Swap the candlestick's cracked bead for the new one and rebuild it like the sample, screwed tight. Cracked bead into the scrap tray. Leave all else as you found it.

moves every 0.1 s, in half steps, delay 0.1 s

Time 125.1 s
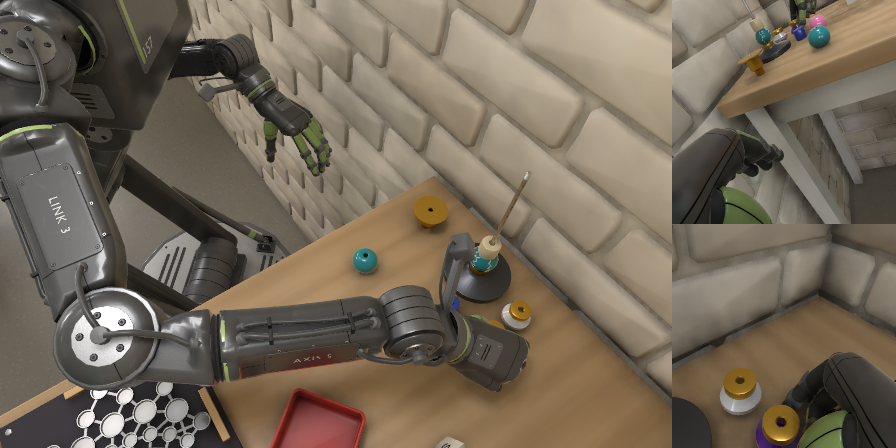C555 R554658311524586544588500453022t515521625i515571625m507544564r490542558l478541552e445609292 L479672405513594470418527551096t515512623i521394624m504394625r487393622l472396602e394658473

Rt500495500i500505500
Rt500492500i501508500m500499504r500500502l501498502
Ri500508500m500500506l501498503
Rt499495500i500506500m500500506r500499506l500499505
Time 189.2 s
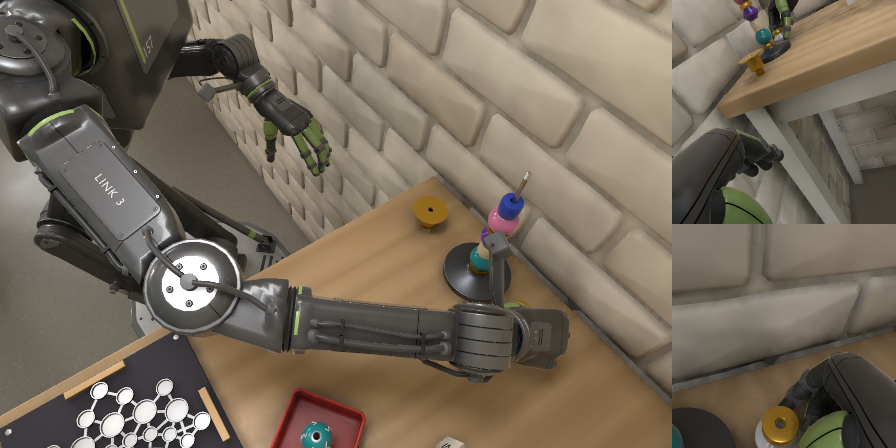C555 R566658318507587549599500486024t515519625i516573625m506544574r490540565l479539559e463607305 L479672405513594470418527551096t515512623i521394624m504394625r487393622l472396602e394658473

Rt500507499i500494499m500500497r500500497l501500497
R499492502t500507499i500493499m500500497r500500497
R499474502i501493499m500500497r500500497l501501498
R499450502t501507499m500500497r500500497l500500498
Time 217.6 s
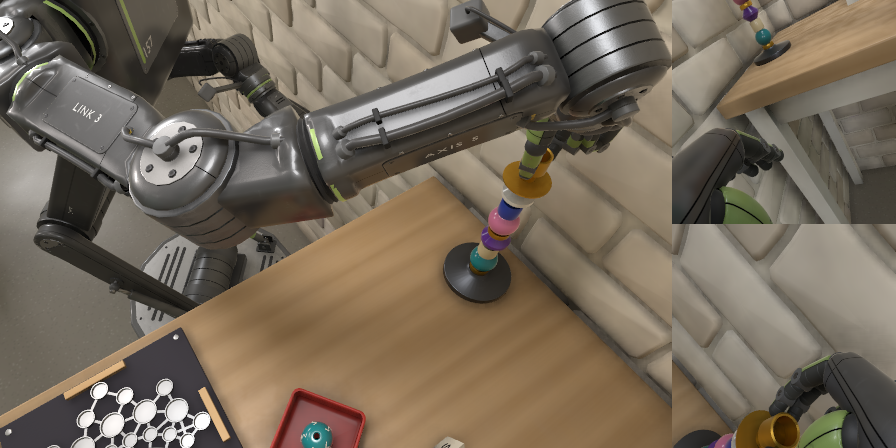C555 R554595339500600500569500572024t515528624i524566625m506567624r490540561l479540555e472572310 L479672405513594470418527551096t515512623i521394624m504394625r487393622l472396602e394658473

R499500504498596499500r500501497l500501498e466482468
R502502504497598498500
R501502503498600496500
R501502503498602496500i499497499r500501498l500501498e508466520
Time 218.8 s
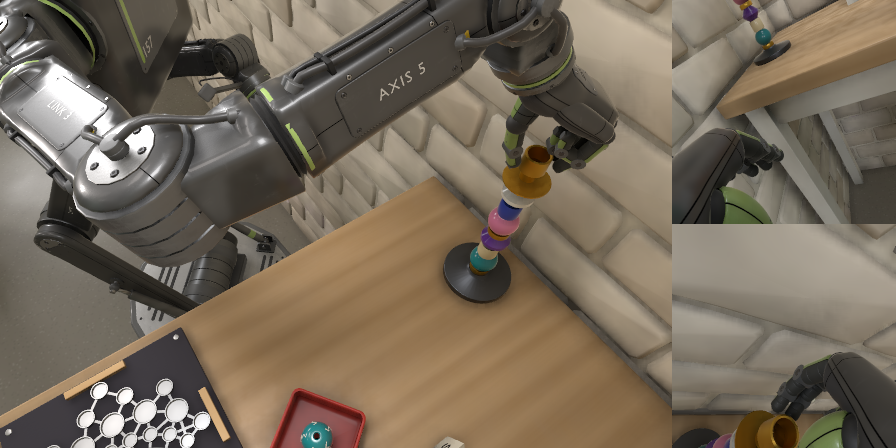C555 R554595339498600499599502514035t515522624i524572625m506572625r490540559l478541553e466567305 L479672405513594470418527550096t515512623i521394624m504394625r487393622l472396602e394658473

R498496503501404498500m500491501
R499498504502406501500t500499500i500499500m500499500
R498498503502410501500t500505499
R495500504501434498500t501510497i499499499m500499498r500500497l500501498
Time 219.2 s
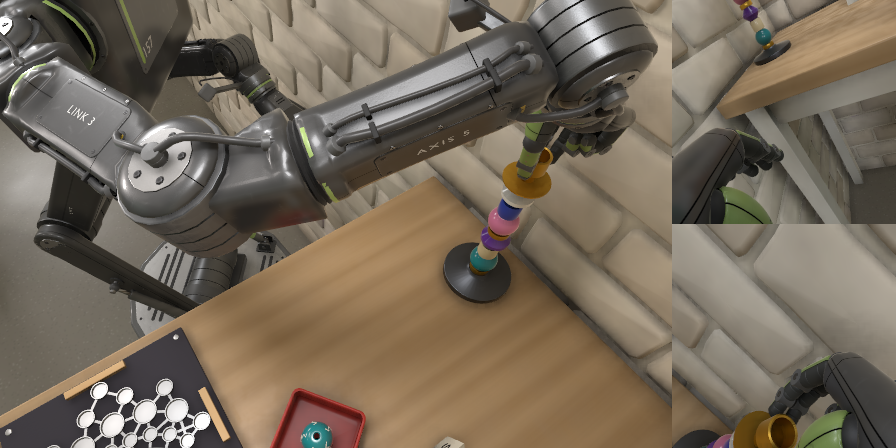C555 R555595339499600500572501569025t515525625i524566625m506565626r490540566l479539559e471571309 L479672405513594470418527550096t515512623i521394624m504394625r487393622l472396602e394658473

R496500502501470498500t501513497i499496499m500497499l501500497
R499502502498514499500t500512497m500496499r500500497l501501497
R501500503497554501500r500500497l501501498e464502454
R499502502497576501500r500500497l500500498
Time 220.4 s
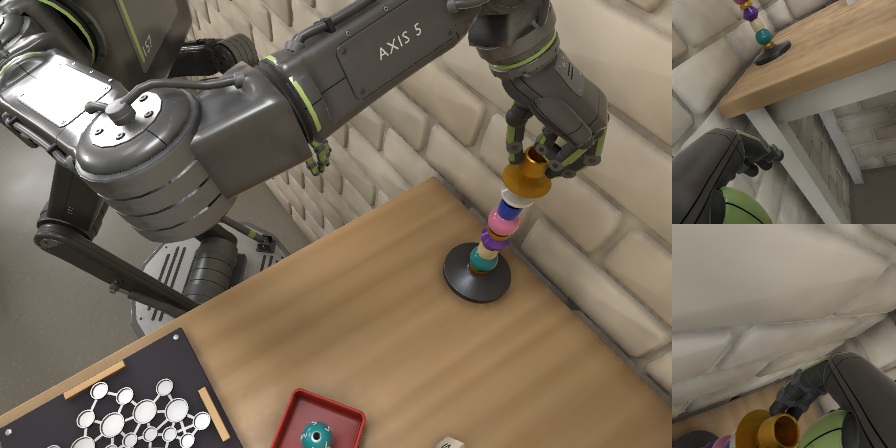C555 R554596339500600500593500462024t514527624i523566625m507567625r490541557l478541551e467564307 L479672405513594470418527550096t515512623i521394624m504394625r487393622l472396602e394658473

R498494499500504500500t501497500i500503500m500503501r500499501
R497494501t501496500i500506500m500505500
Rt501495500i500505501m500506500r500500502l500500502
Ri500504501r500500502l500500503
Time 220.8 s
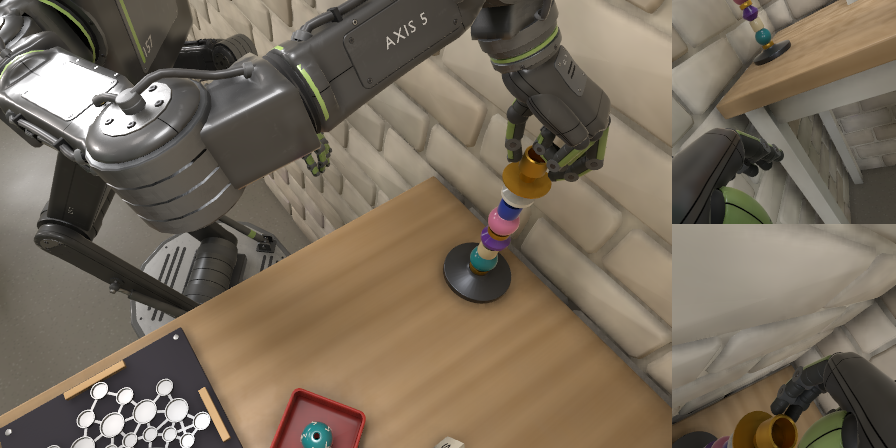C555 R555595339500600500590500457033t514523624i523570625m507570625r491540558l478541553e468563309 L479672405513594470418527551096t515512623i521394624m504394625r487393622l472396602e394658473

Rr499501505l501498505
Ri500501500r499500504
R498498503500482500500i500501500r500500503l501499503
R496498502499442502500r500500502l500500502e481512475
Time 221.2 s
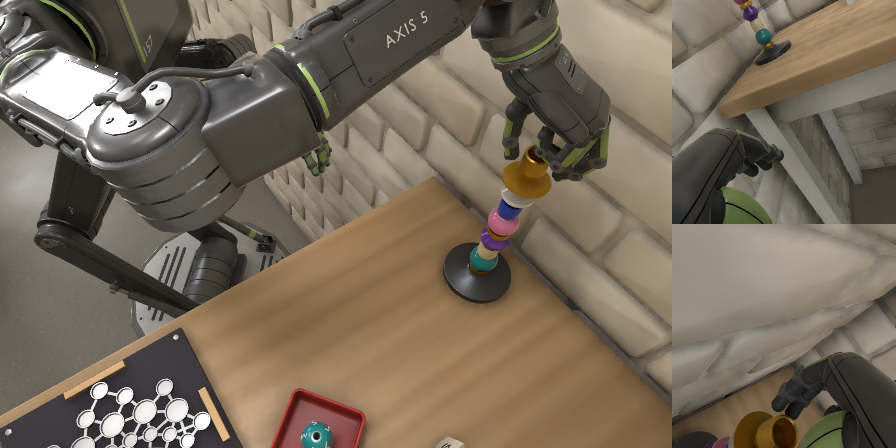C555 R555595339500600500591500459039t515520624i523573625m507574625r490541563l479539558e468563309 L479672405513594470418527550096t515512623i521394624m504394625r487393622l472396602e394658473

R496498502501412503500r500500502
R497496501502404501500r500500502
R499498502503404499500t500510500i500490500m500491500
R498498503502404501500t500503500i500498500m500499500
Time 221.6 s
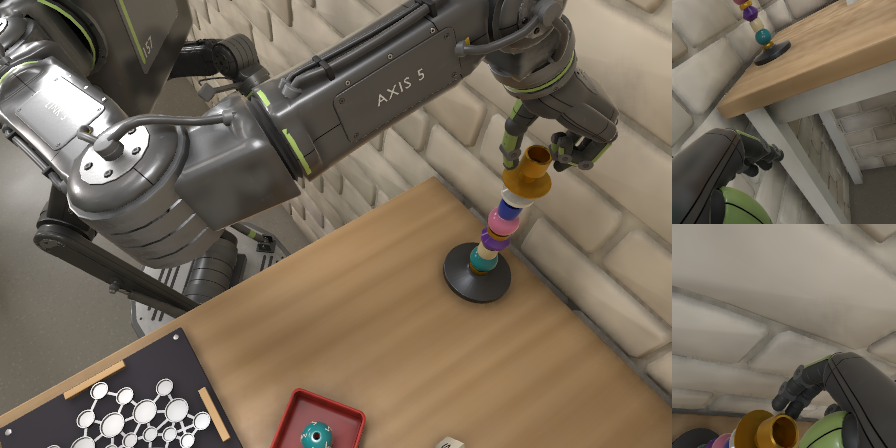C555 R554595339499600499598501520038t515520624i523573626m507573625r490540566l479539560e465567304 L479672405513594470418527551096t515512623i521394624m504394625r487393622l472396602e394658473

R498498503502406501500t500505500i500494500m500495500
R498498503502408501500t500504500i500494500m500495500e542506545
R498498503501414498500t500504500i500494500m500495500
R498500503501444498500t500499500i500499500m500495500
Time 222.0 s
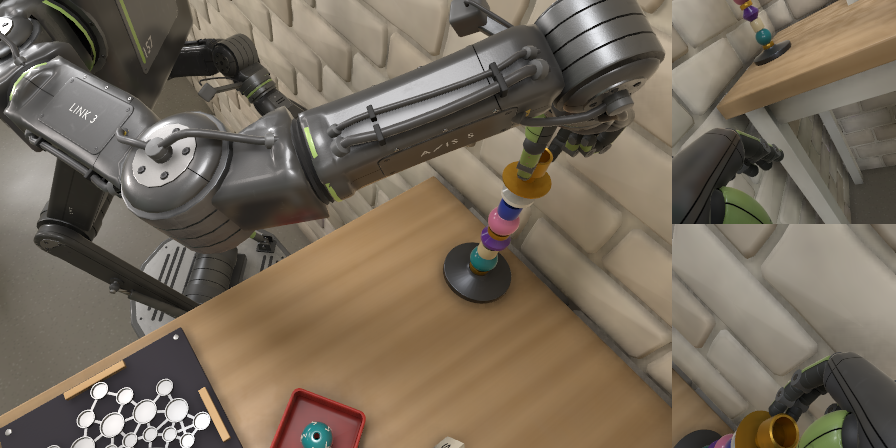C555 R554595339499600500562501578025t515526625i524565626m507566625r490540566l479539560e471571309 L479672405513594470418527550096t515512623i521394624m504394625r487393622l472396602e394658473

R498502503500484500500t500505499i500497499m499499499
R497502501497528501500t500511498i500496499m499499499r500500497l500500498
R497502501498562499500t501513497i499495498m500499499l501500497
R497500501498580499500t501511497m500498499r500500497e450494445
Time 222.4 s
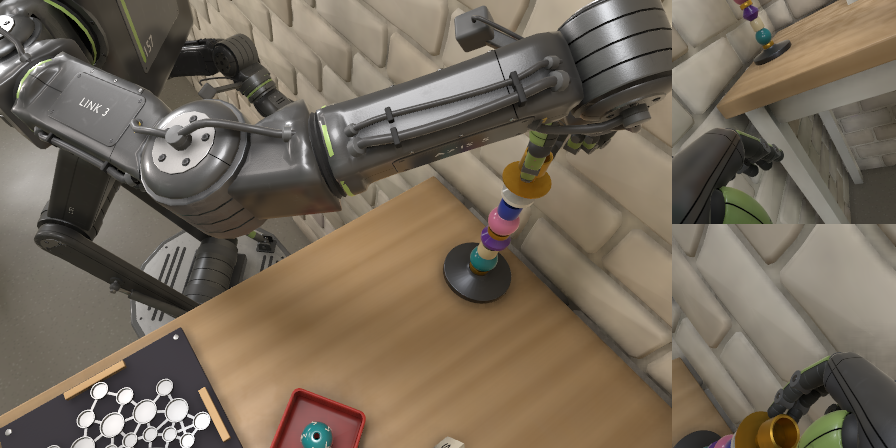C555 R555596339499600499562501579024t514526625i524564626m506565625r490540564l479539558e474571313 L479672405513594470418527551096t515512623i521394624m504394625r487393622l472396602e394658473

R499500502498588499500t502511497i499494498m500496499r500500497l501501497
R499498504498594499500r500500497
R501498503499596497500r500500497l500500498
R499500502499596497500r500500497l500500498
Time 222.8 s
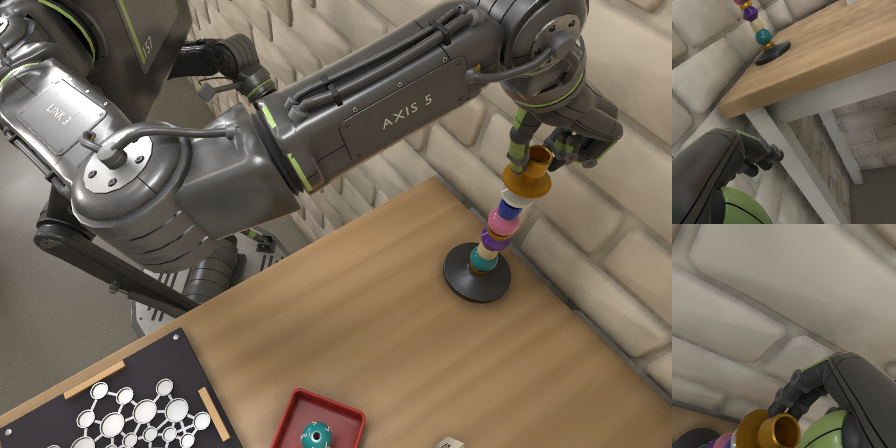C555 R554596339499600499597501524023t514527624i524564625m506566625r490540561l479540555e465569304 L479672405513594470418527550096t515512623i521394624m504394625r487393622l472396602e394658473

R499500502499598497500e514464526
R499498502498588499500t502507499i499496499m500497499
R499494502500552500500t500502500i500499500m500499500r500500501l500500501
R499494502500504500500t500498500i500501500m500502500
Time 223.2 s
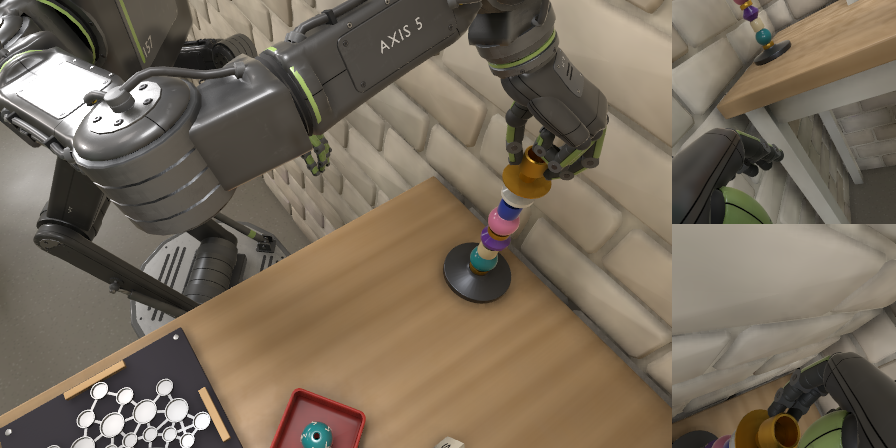C555 R554596339500600499592500460023t514527624i524565625m506566625r490540558l479540553e467562308 L479672405513594470418527550096t515512623i521394624m504394625r487393622l472396602e394658472

R499494502500452500500t500497500i500504500m500504500
R496494502502416501500t501494500i500509500m500507500r500500501l500500501
R496496502501404503500t501493500m500506500r500500503l500500502
R499496502502402501500t501506500i499495500m500495500r500500506l501499505
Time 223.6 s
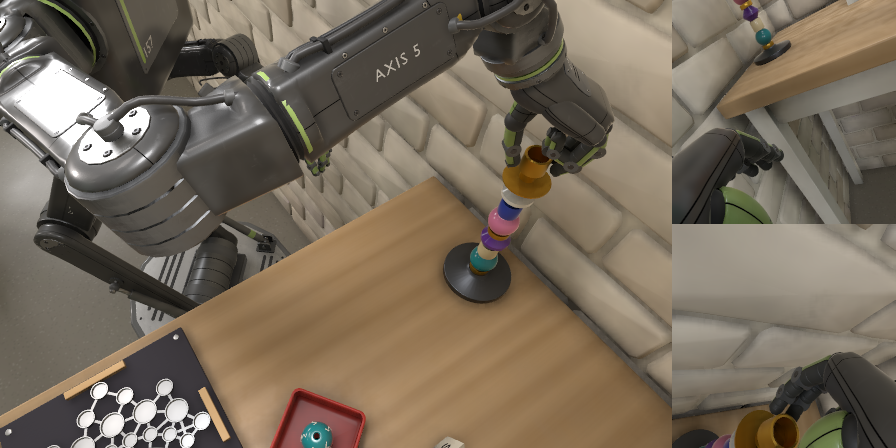C555 R554595339499600499600501498034t514522624i524571625m506571625r490540560l478540555e465565305 L479672405513594470418527550096t515512623i521394624m504394625r487393622l472396602e394658473

R499496504502404501500t501507500i499494500m500495500
R499496504502406501500i499494500m500495500e522516522
R498498503503408499500t500502500i500495500m500495500l500500501
R499498502503412499500t500505499i500498499m500498499
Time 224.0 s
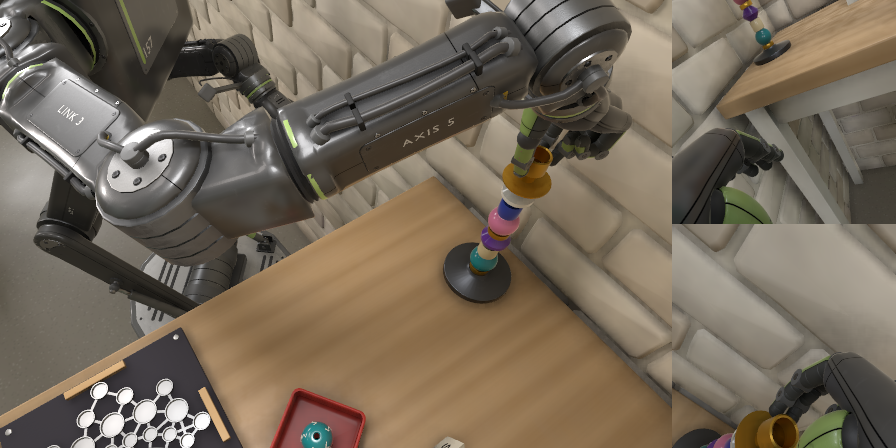C555 R554595339499600499577501564026t516525625i523566626m506567625r490540566l479539559e468570306 L479672405513594470418527550096t515512623i521394624m504394625r487393622l472396602e394658473

R498500503500438500500t500509498i500496499m500497499r500500498l500500498
R498502503500474500500t500513497i499495498m500497498r500500497
R497500501498518499500l501500497
R499502502498556499500t500513497i499495499m500496499r500500497l501501497
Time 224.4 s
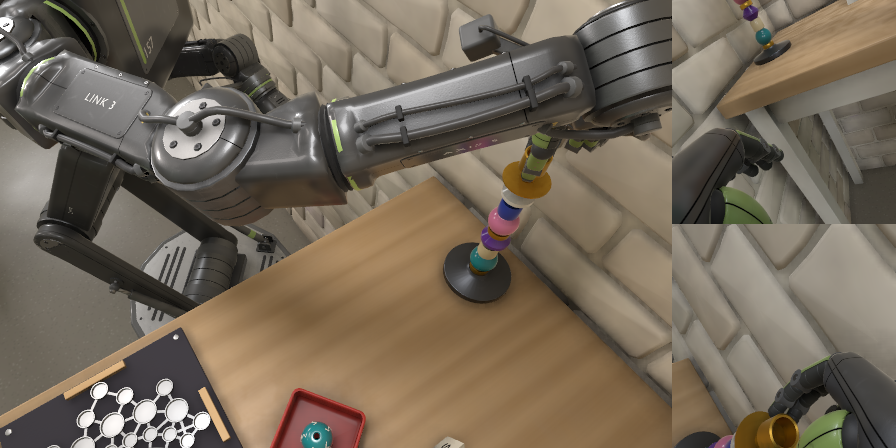C555 R555595339500600500551500586023t516527624i524564625m506565625r491540564l479539558e475570315 L479672405513594470418527551096t515512623i521394624m504394625r487393622l472396602e394658473

R497502501498578499500t501512497r500500497e452496442
R499500502498588499500l500500498
R501502503498594499500m500495498r499500497l500500498
R501502503498596499500i499494498l500500498
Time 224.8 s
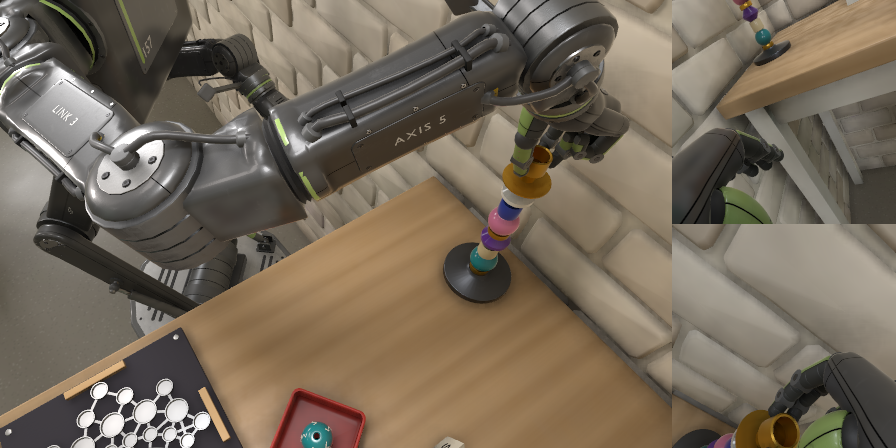C555 R554596339499600500586501551023t515528624i524565625m506566625r491540561l479540555e467570305 L479672405513594470418527550096t515512623i521394624m504394625r487393622l472396602e394658473

R499500502497596498500r500501497l500501498
R499500502497598498500t502512497r500501498l500501498e509464523
R499500502498592499500t502509498i499496499m500496499
R499498502498558499500t501503500i500499500m500499500r500500501l500500501
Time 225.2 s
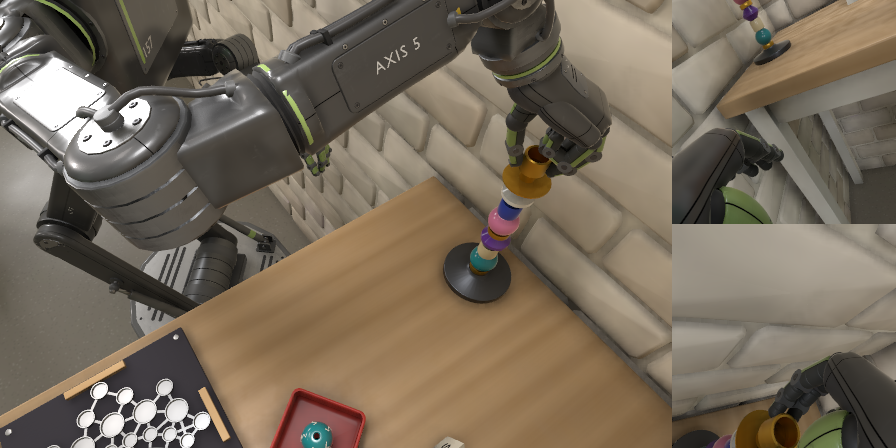C555 R554596339500600500598500482023t515527624i524564625m506565625r490541558l479540552e466563306 L479672405513594470418527550096t515512623i521394624m504394625r487393622l472396602e394658473

R499494502498522499500t500499500i500501500m500501500r500499501
Rt500497500i500503500m500503500r500499501
Rt500495500i500505500m500505500l500499500
Rt501493500i500508500m500506500r500500502l501499502
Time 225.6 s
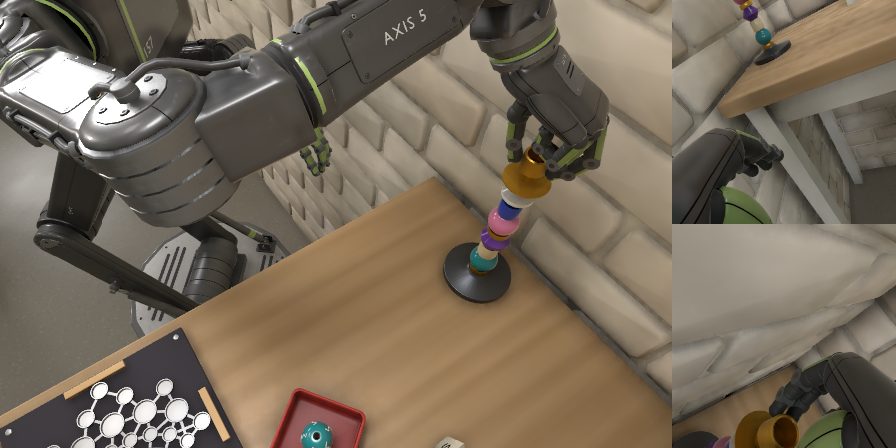C555 R554596339500600500590500457028t514524624i524567625m506568625r490540558l478540553e468561309 L479672405513594470418527551096t515512623i521394624m504394625r487393622l472396602e394658472

Rt501495500i500506500m500505500l501498503
Rt500498500r500501505
Rr500500504l500500502
R499496502500478500500r500500504l500500502
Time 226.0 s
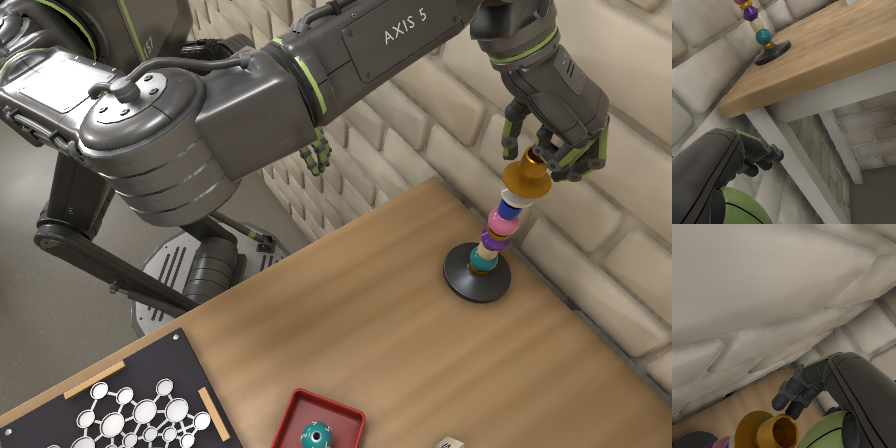C555 R554596339500600500590500457040t515519624i524574625m506574625r490540562l479538556e468561309 L479672405513594470418527550096t515512623i521394624m504394625r487393622l472396602e394658472

R499496502501438503500
R497498501501410503500r500500502l500500502e481526468
R497498501502404501500
R498496503503404499500t500511500i500490500m500490500l500501502
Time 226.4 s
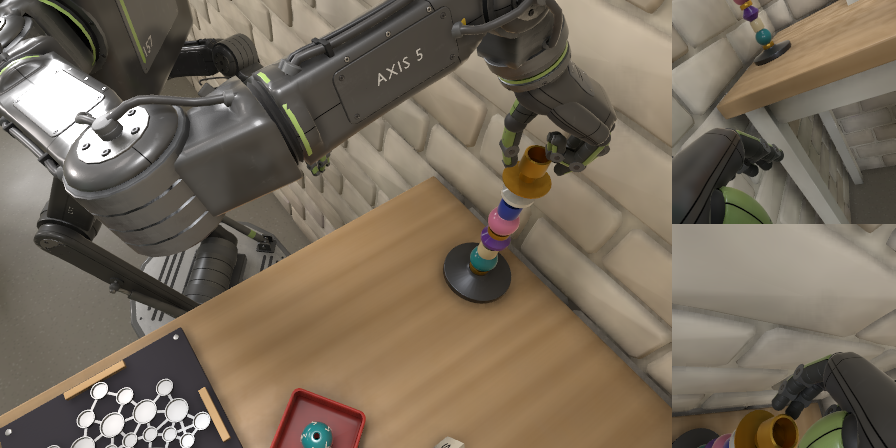C555 R554595339499600499600501495040t515519624i524574625m506574625r490540565l479538558e465564305 L479672405513594470418527550096t515512623i521394624m504394625r487393622l472396602e394658473

R498498503503404499500t501504500i500499500m500499500
R498498503500406500500t500505500i500495500m500495500
R499498504500410500500t500505500i500495500m500495500
R498498503502418501500t500505500i500495500m500495500
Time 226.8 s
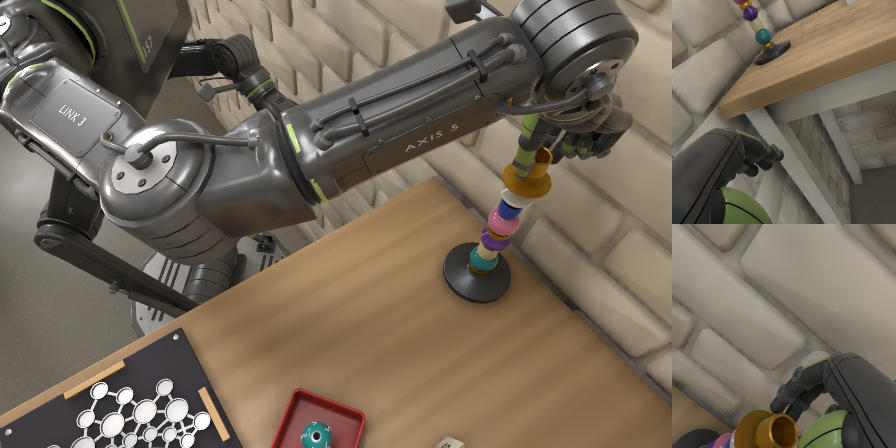C555 R554595339499600499573501568028t515525625i524569625m506569625r490540566l478539560e469570307 L479672405513594470418527550096t515512623i521394624m504394625r487393622l472396602e394658473

R498500503503448499500t500500499i500495500m500495500
R498502503500484500500t500505498i499499499m500499499l500500499
R497502501497528501500t500511497i499498499m500498499r500500498l500500498e474498471
R497502501497564498500t500515497i499497499m500497499r500500497l501500497
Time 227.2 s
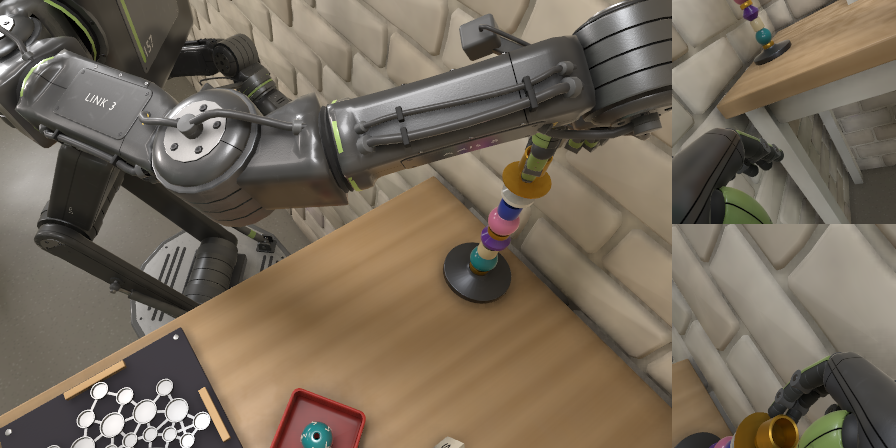C555 R555596339499600500552500585025t515525624i524565625m506565625r490540566l478539559e476571315 L479672405513594470418527550096t515512623i521394624m504394625r487393622l472396602e394658473

R496500502497582498500m500496498
R498500503498590499500t501512497i500495499r500500497l501501497
R501500503499594497500m500494497r500500497
R501500503499596497500t502510498l500500498e484468494
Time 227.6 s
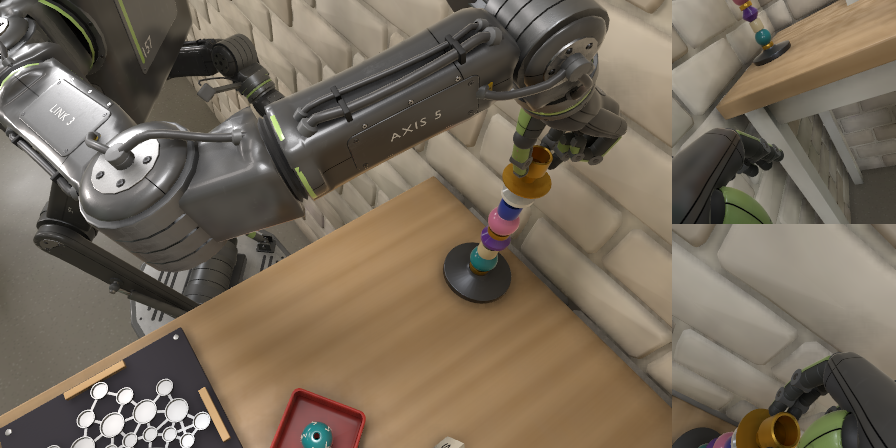C555 R554596339500600499592501539023t514528624i524566625m507566625r491540562l479540556e466569305 L479672405513594470418527550096t515512623i521394624m504394625r487393622l472396602e394658473

R501500503501598498500r500500497l500500498
R501500503500598500500
R501498503498584499500t502507498i499497499m500497499r500500499
R501496503498548499500t500501500i500499500m500499500r500500501l500500501
